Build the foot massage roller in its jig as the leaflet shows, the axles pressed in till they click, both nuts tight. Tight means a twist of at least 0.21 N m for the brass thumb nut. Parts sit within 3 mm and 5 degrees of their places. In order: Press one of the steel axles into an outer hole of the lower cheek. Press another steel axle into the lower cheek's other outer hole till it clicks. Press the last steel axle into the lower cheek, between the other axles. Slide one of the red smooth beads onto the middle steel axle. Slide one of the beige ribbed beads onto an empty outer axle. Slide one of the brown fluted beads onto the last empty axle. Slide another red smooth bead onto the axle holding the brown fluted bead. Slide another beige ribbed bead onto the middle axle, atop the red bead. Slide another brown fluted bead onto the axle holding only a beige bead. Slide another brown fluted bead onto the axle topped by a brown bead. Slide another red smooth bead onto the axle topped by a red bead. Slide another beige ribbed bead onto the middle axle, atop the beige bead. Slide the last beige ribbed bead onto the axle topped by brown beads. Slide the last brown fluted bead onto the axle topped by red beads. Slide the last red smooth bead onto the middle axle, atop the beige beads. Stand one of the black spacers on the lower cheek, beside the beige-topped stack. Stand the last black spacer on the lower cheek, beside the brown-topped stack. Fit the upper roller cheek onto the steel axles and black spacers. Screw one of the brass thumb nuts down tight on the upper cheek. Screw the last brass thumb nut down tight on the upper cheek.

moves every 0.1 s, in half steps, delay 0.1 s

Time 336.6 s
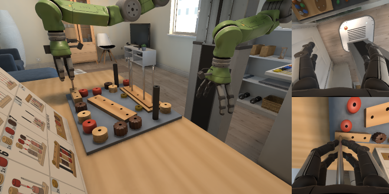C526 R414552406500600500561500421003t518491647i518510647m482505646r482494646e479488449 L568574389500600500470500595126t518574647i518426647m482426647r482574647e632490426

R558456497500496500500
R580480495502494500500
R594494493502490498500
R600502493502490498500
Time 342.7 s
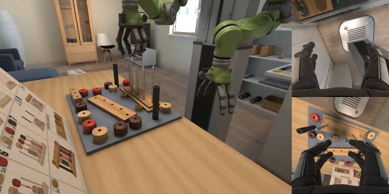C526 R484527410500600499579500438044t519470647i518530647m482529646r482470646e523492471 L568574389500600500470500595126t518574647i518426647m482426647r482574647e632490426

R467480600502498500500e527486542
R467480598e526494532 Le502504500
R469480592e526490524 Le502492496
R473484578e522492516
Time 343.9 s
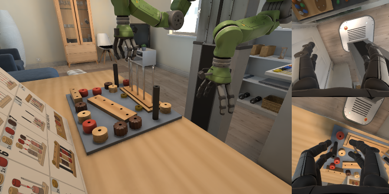C526 R473543444500600500580500440044t519470647i518530647m482530646r482470646e535498485 L568574389500600500470500595126t518574647i518426647m482426647r482574647e632490426

R500584500
R500566500
R500544500
R500522500
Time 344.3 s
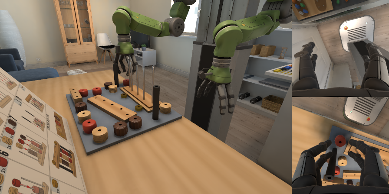C526 R473560444500600500580500440044t519470647i518530647m482530646r482470646e536507486 L568574389500600500470500595126t518574647i518426647m482426647r482574647e632490426

hold
R500500500
hold
hold
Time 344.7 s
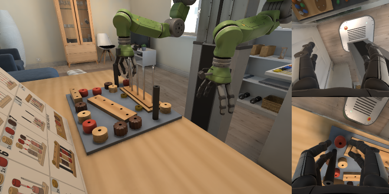C526 R473562444500600500580500439044t519470647i518530647m482530646r482470646e537507486 L568574389500600500470500595126t518574647i518426647m482426647r482574647e632490426

R502516502t500503500i500496500m500498500r500502500
R502532502t500509500i500491500m500492500r500508500
R500538502t500513500i500487500m500488500r500512500
R500534502t500506500i500494500m500489500r500511500
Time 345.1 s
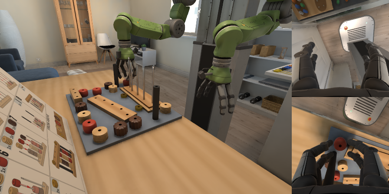C526 R473566445500600500580500440032t519477647i518525647m482525646r482475646e537508486 L568574389500600500470500595126t518574647i518426647m482426647r482574647e632490426

R498524500t500505500i500494500m500495500r500505500
R500514500t500502499i500497499m500499500r500501500
Rt500508497i500489496m500492497r500507497
Rt500512496i500484494m500485495r500514495
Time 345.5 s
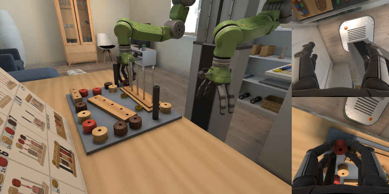C526 R473571445500600500580500440020t519482646i518518647m482519647r482481646e538510486 L568574389500600500470500595126t518574647i518426647m482426647r482574647e632490426

Rt500511496m500486495
hold
Ri500487495
Rt499509497m500488496r500511496
Rt499508497i500488496
Rm500489496
R500496500r500510497
R500472498
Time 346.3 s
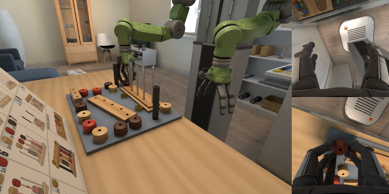C526 R473571445500600500580500440018t519483646i518517646m482518646r482482646e538510486 L568574389500600500470500595126t518574647i518426647m482426647r482574647e632490426

R500444498
R500422498
R502408496500498500500t499510496i500486495m500487495r500513495
R502402496t499511496i500484494m500485494r500514495
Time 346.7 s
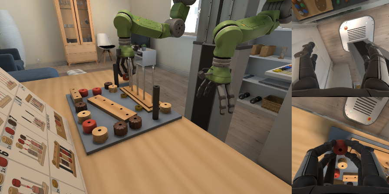C526 R473557444499600500580500440018t519483646i518517646m482518646r482482646e537506486 L568574389500600500470500595126t518574647i518426647m482426647r482574647e632490426

R502402494502498498500m500484493r500515494
R502402490502496498500m500484494
R506406482500492498500m500485494
R515418462500482498500
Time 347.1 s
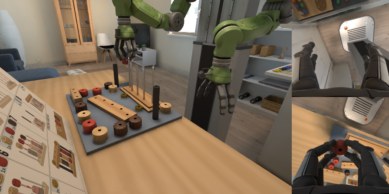C526 R474536443499600500581500442017t519483646i518517646m482517646r482482646e534496484 L568574389500600500470500595126t518574647i518426647m482426647r482574647e632490426

R525434440502470498500
R533466424500462500500
R535494414500458500500t500508497i500490496m500490497r500509497 L500500500
R535512412500458498500t500509496i500488495m500489496r500511496
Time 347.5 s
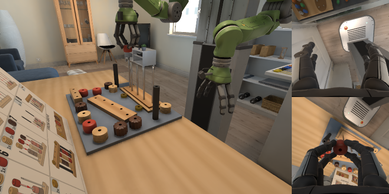C526 R480525429499600500593501463017t519483646i518517646m482517646r482482646e528489480 L568574389500600500470501595126t518574647i518426647m482426647r482574647e632490426

R535518414498458498500t499510496i500486495m500487495r500513495
R533520422498462500500t499512495i500483493m500484493r500515494e482506468
R527518436498470500500i500482493m500483493r500516494e488500474
R521512452496476500500t499513495r500517494e490504478
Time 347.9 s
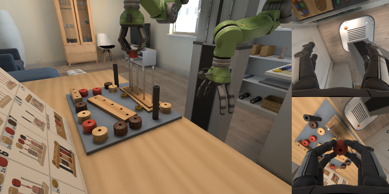C526 R487528413500600501599501489017t519484646i518517646m482517646r482483646e525490474 L568574389500600500470500595126t518574647i518426647m482426647r482574647e632490426

R514508468496484500500m500483493r500517493e494506484
R506504484498492500500e496504492
Rt499511496i500485495m500486495r500514495e498502498
Rt499508497i500488496m500489496r500510496
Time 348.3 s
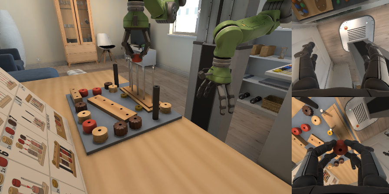C526 R490530405499600500600501502017t519484646i518517646m482517646r482483646e523490470 L568574389500600500470500595126t518574647i518426647m482426647r482574647e632490426

hold
hold
R500508500t500509497
R502518502
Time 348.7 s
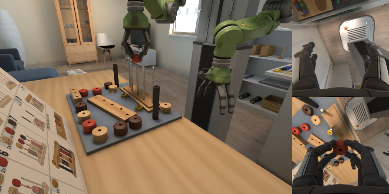C526 R490530405499600500600501502018t519483646i518517646m482518646r482482646e523490471 L568574389500600500470500595126t518574647i518426647m482426647r482574647e632490426

R502520502
R500522500e502506504
R498536500e502510504
R500552502
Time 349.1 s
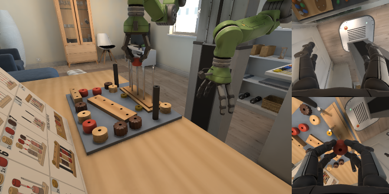C526 R490535405500600500600500502018t519484646i518517646m482518646r482482646e524493472 L568574389500600500470500595126t518574647i518426647m482426647r482574647e632490426

R500564500m500488495r500512496
R500574500t499511496i501485495m501486495r501513496
R500578500t499512495i501483493m501484494r501515494
R500574500498500500500r501516494
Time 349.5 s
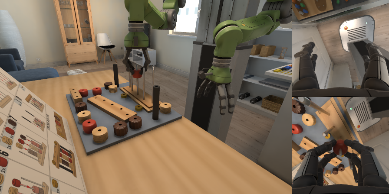C526 R490548405500600501600500502017t519484646i518517646m482517646r482482646e524499473 L568574389500600500470500595126t518574647i518426647m482426647r482574647e632490426

R500560502
R500540502i501483493m501484494
R500520502t499512495i501483493m501484494
Rt499510496i501486495m501487495r501513496
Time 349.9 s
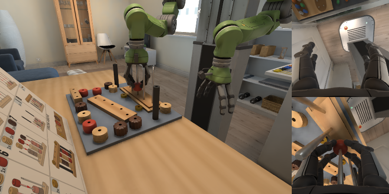C526 R490562405500600500600500502017t519484646i518517646m482517646r482483646e525504474 L568574389500600500470500595126t518574647i518426647m482426647r482574647e632490426

Rt499508497i501489496m501489496r501510497
Ri501489496r501510497
Rt499507497i501491497m501492497r501508497
Rt500502499i500497499m500497499r500503499
R500498500t500499500i500501500m500501500r500499500
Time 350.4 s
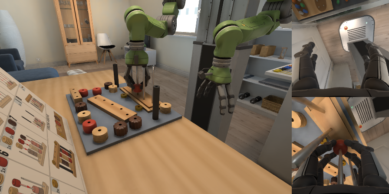C526 R490562405500600500600500502018t519483646i518517646m482518646r482482646e525504474 L568574389500600500470500595126t518574647i518426647m482426647r482574647e632490426

Rt500499500i500501500m500501500r500499500
R500492500t500499500i500501500m500502500r500498500
R498464502t500498500i500502500m500502500r500498500
R496434504500498500500t500494500i500506500m500506500r500495500
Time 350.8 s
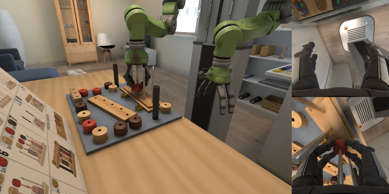C526 R490561405500600500600500502022t519481646i518519647m482520646r482480646e525504474 L568574389500600500470500595126t518574647i518426647m482426647r482574647e632490426

R492414504500496500500t500489500i500512500m500512500r500489500
R488404506502494500500i500510500m500510500r500492500
R484402510502494498500t499495500i500505500m500505500
R476408514502490498500
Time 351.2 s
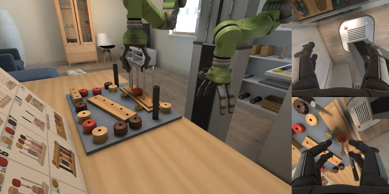C526 R488541406499600499600501505043t519471647i518530647m482531646r482471646e524498473 L568574389500600500470500595126t518574647i518426647m482426647r482574647e632490426

R456434525502482500500m500499500
R433464539502472500500
R419488547500466500500
R417506547500466500500
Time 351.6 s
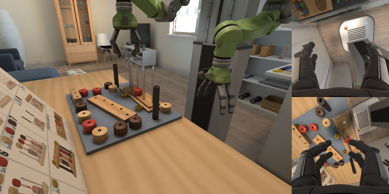C526 R474529414500600499597500525044t518470647i518530647m482530646r482470646e521488472 L568574389500600500470500595126t518574647i518426647m482426647r482574647e632490426

R433538539502472500500
R452568527502480502500
R466586520500486502500
R476594514500488502500
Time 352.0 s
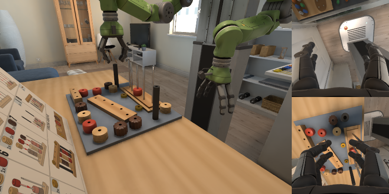C526 R463540421501600500592499540044t518470647i518530647m482530646r482470646e519490471 L568574389500600500470500595126t518574647i518426647m482426647r482574647e632490426

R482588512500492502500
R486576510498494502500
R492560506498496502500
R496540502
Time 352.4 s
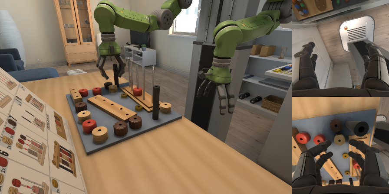C526 R459559423501600500589499546044t518470647i518530647m482530646r482470646e518499472 L568574389500600500470500595126t518574647i518426647m482426647r482574647e632490426

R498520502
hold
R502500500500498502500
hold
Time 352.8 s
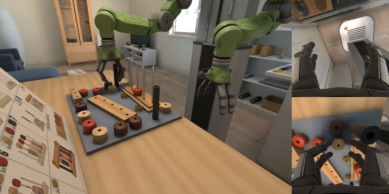C526 R459562423500600500589500546044t518470647i518530647m482530646r482470646e518500472 L568574389500600500470500595126t518574647i518426647m482426647r482574647e632490426

hold
hold
R496494492500508500500
R494488484500514500500
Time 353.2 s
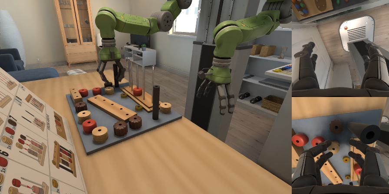C526 R459561423500600500589500545044t518470647i518530647m482530646r482470646e518500472 L568574389500600500470500595126t518574647i518426647m482426647r482574647e632490426

R496496486500510500500
R496508492500506500500
hold
hold
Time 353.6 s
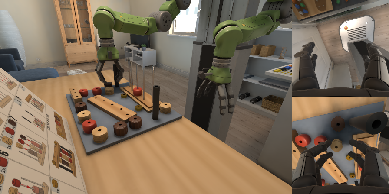C526 R458562420500600500592500540044t518470647i518530647m482530646r482470646e516500470 L568574389500600500470500595126t518574647i518426647m482426647r482574647e632490426

hold
R500488498498476500500
R498476496498450500500
R496474494500442500500
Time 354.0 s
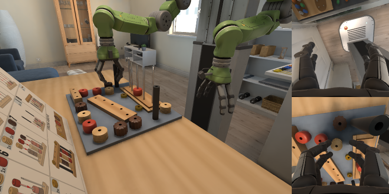C526 R458560420500600499586500551044t518470647i518530647m482530646r482470646e516499470 L568574389500600500470500595126t518574647i518426647m482426647r482574647e632490426

R496478494500442500500
R496484494500440500500
R496492494500440500500
R496500494500440500500
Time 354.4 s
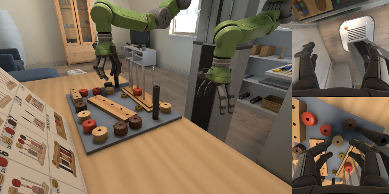C526 R457556419500600500554500584044t518470647i518530647m482530646r482470646e515496469 L568574389500600500470500595126t518574647i518426647m482426647r482574647e632490426

R496506494500440500500
R498514494500442500500
R498520494500442500500
R498522496500450502500
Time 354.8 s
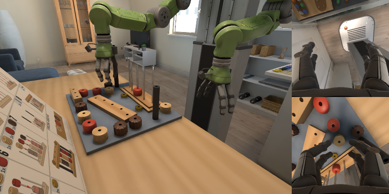C526 R456558417501600500512500599044t518470647i518530647m482530646r482470646e514495468 L568574389500600500470500595126t518574647i518426647m482426647r482574647e632490426

R498522496498460502500
R498514498498478500500
R500504502500494500500
hold
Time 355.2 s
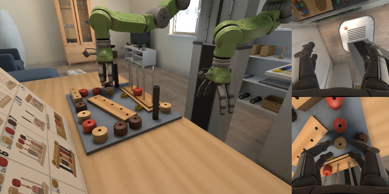C526 R456562416500600500487500599044t518470647i518530647m482530646r482470646e513496467 L568574389500600500470500595126t518574647i518426647m482426647r482574647e632490426

R500498500
hold
hold
R502516500t500503500i500497500m500498500r500502500
R504534498t500508500i500491500m500492500r500508500
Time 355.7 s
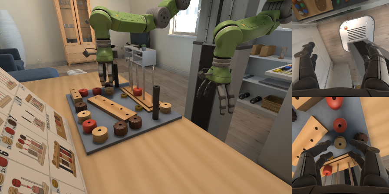C526 R455562416500600500487500599044t518470647i518530647m482530646r482470646e513496467 L568574389500600500470500595126t518574647i518426647m482426647r482574647e632490426

R504538498t500512500i500488500m500489500r500511500
R502534500t500510500i500489500m500489500r500511500
R500526502t500503499i500495498m500496499r500504499
R500514502t500507497i500489496m500490497r500510497
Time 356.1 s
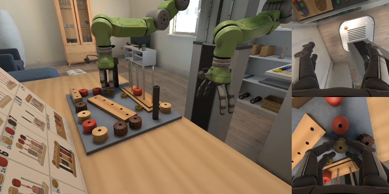C526 R456570416500600500487500599022t518482647i518519647m482520646r482481646e513499467 L568574389500600500470500595126t518574647i518426647m482426647r482574647e632490426

Rt500511495i500484493m500485494r500515494
Rt500512495i500482493m500482493r500518493
R500502500t500513495i500481493m500481493r500519492
Rt500513495i500481492m500481493r500520492
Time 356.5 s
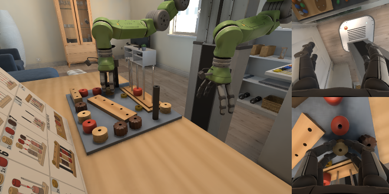C526 R456571416500600500488500599016t519484645i518516645m482518645r482482645e513499467 L568574389500600500470500595126t518574647i518426647m482426647r482574647e632490426

hold
Ri500481492
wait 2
R504470498500502500500
R512436494500506500500
R528416484500516500500t499510496i500483493m500483493r500518493
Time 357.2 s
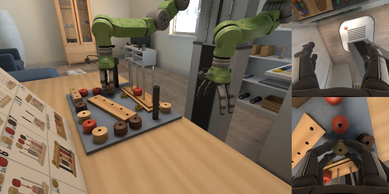C526 R457566416500600500489500599016t519484645i518516645m482518645r482482645e513498467 L568574389500600500470500595126t518574647i518426647m482426647r482574647e632490426

R544412477500526500500t499512495i500481492m500481492r500520492
R554410471500530500500
R558410469500532498500
R560416467500536498500
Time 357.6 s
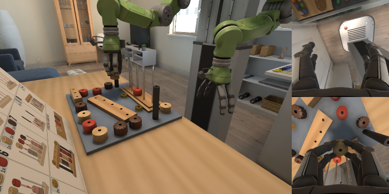C526 R466547411499600499508501600016t519484645i518516645m482518645r482482645e517493468 L568574389500600500470500595126t518574647i518426647m482426647r482574647e632490426

R567422463502540498500
R575434459502544498500
R583452457500546498500
R581472457500546498500
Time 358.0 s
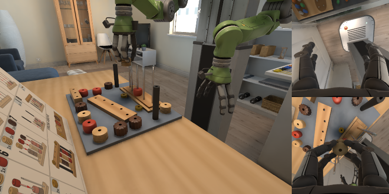C526 R482532402499600500538501592016t519484645i518516645m482518645r482482645e520488467 L568574389500600500470500595126t518574647i518426647m482426647r482574647e632490426

R573490461500542496500
R556498469500532498500
R538500479500522498500
R520500490498512498500
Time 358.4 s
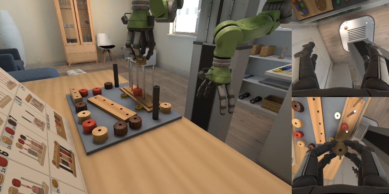C526 R497530394500600500564500577016t519484645i518516645m482518645r482482645e522489463 L568574389500600500470500595126t518574647i518426647m482426647r482574647e632490426

Rt499509497i501485495m501484494r501517494
Rt499507498i501488496m501487495r501514495
Ri501488496m501487495r501514495
Ri501488496m501487495r501514495
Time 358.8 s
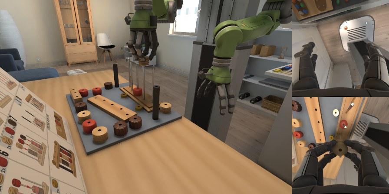C526 R497530394500600499565501576017t519484646i518516645m482518645r482482645e522490463 L568574389500600500470500595126t518574647i518426647m482426647r482574647e632490426

Ri501488496m501487495r501514495
hold
Ri501488496m501487496r501514495
R500502502i501488496m501487496r501514495
R500508502i501488496m501487495r501514495
R502514502i501488496m501487495r501514495
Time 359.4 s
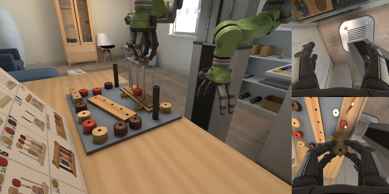C526 R497530394500600499565501576017t519484646i518517646m482518646r482482645e522490463 L568574389500600500470500595126t518574647i518426647m482426647r482574647e632490426

R502518500i501488496m501487495r501514495
R500522500i501488496m501487495r501514495
R500536502i501488495m501487495r501514495
R500552502i501488495m501487495r501514495
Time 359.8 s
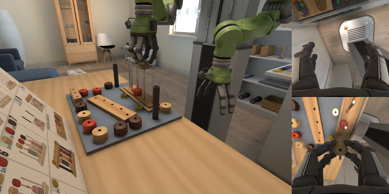C526 R498534394500600500565500576017t519484646i518517646m482518645r482482645e523492464 L568574389500600500470500595126t518574647i518426647m482426647r482574647e632490426

R500566500500500500500i501488496m501487495r501514495
R500574500i501487495m501486494r501515494
R500578502t499510496i502485494m501483493r501517493
R500574502t499512495i502482493m501481492r501520492
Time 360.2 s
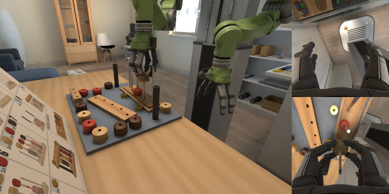C526 R498548394500600500565500576017t519484646i518517646m482518645r482482645e523499465 L568574389500600500470500595126t518574647i518426647m482426647r482574647e632490426

R500558502i502481493m502481492r502521492
R500540500i502482493m502481492r502521492
R500522502t499512495i502482493m502481492r502520492
R500506502t499510496i502485494m502484494r502517493
